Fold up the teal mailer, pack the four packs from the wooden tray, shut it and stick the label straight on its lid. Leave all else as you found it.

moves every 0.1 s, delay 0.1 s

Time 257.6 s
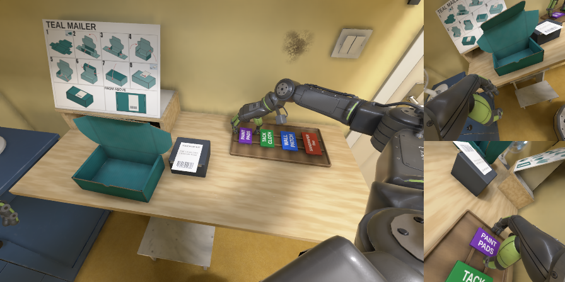C546 R533628389503599513401500516060t515509624i523584625m507584625r490540566l479539560e597565321 L391603284518598501504500400030t514475624i524431626m506431625r490460566l478461559e375550184 E474546

R500513499
R500509499
R501505499
hold
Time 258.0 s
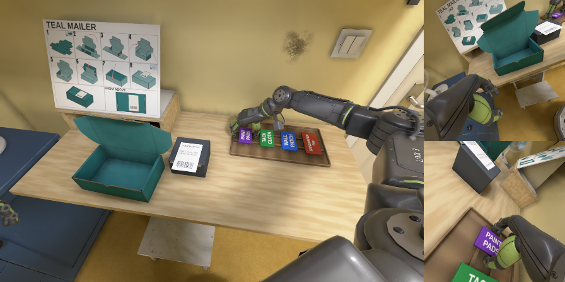C546 R533632390501599514401499516059t515509624i523583625m507584625r490540566l479539560e595567321 L391603284518598501504500400030t514475624i524431626m506431625r490460566l478461559e375550184 E474546

hold
hold
R502503499t500513500i500488500m500488500
R502501499
Rt500512500m500488500
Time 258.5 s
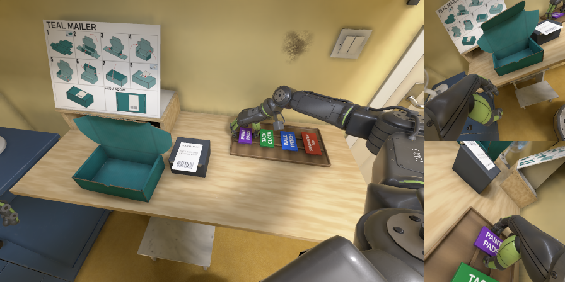C546 R533632390501599514401499516056t515511624i523583625m507582625r490540566l479539560e595568321 L390603284518598501504500400030t514475624i524431626m506431625r490460566l478461559e375550184 E474546

Rt500501500i500501500m500499500
R503502498500499499500t501508499i500499500m499496499r500500498l500500498
Rt501515497i500496499m499493497r500500497
Rt501517497i500493499m500491497l501500497
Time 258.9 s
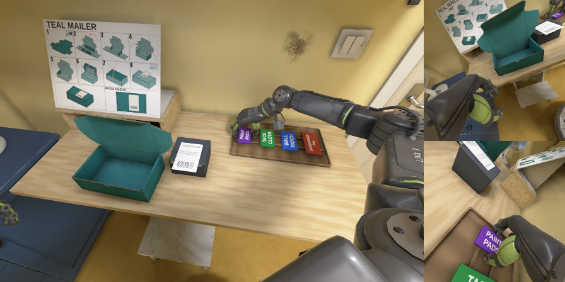C546 R533632389501599514401499515047t515516625i523579625m506577626r490540566l479539559e596567321 L391603284518598501504500400030t514475624i524431626m506431625r490460566l478461559e375550184 E474546

R502501499t500517497i500490499m500488497r500500497
Rr500500497l501501498
Rl500500498
R502498497i499491499r500500497l500500498
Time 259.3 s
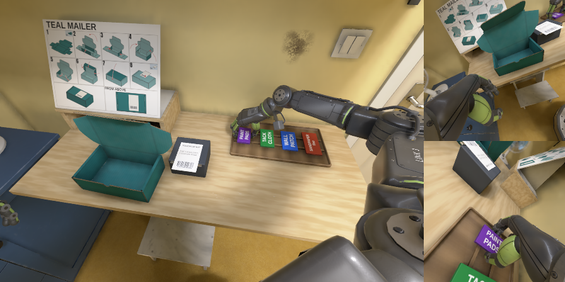C546 R532632389501599514401499515045t516518624i524578625m506577625r490540562l479540556e596567321 L391603284518598501504500400030t514475624i524431626m506431625r490460566l478461559e375550184 E474546

R499481492
R495462485500501500500r500501497l500501498
R490458474500502500500
R487465463500503500500
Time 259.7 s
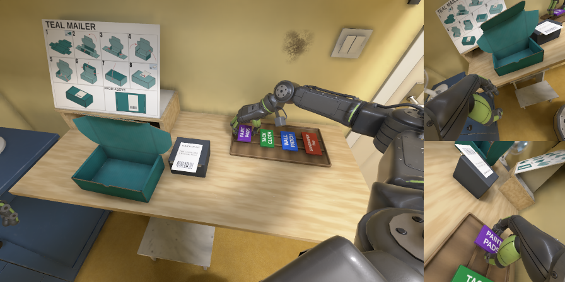C546 R531624386502599514401500516045t515517624i523577625m506577625r490540559l479540554e598564319 L391603284518598501504500400030t514475624i524431626m506431625r490460566l478461559e375550184 E474546

R485473457500503500500i500493499r500501498l500501498
R485480454499502500500
R484485453499503500500
R482487452499503500500i499493499r499501499
